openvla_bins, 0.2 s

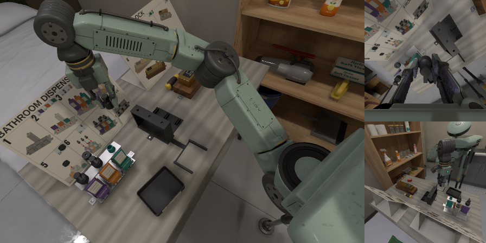R -226 -61 597, 9 54 83, 96 -26 7, 29. Base. Camera 1509, -9 -55 -83

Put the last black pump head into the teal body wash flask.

118 149 112 122 94 74 50 128 128 128
